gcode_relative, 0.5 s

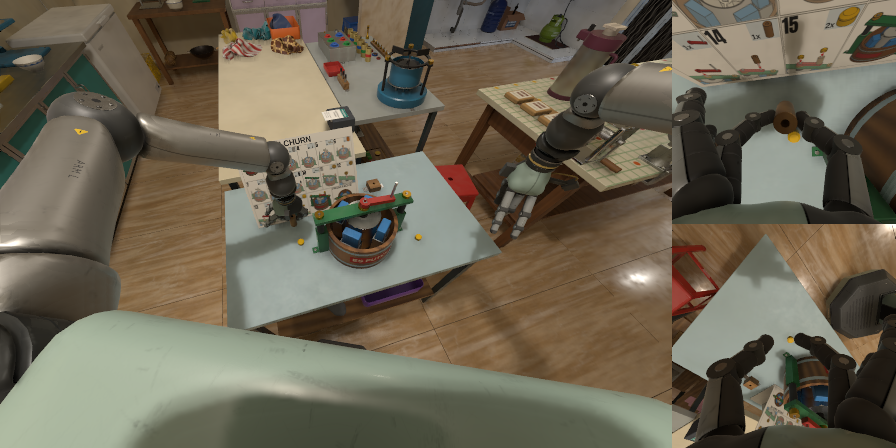R 579 -384 249, 0 0 -100, -98 20 0, 23, tips 0 -21 145, 23 102 129, 0 20 147, -23 101 131. L 568 235 79, 18 9 -98, 24 -97 -4, 18, tips 0 21 144, 23 -89 139, 0 -15 145, -23 -89 139. Base. Camera 127 10 736, 55 8 -83, 14 -99 0

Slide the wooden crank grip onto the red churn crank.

T1 G91 G1 X0.0 Y0.0 Z0.0 A0.0 B0.0 C0.0 S24.1
T2 G91 G1 X5.4 Y-43.7 Z93.8 A0.6 B0.8 C-4.1 S3.1
T2 M100 (index) 0.0 8.0 4.6
T2 M100 (ring) 0.0 8.0 4.5
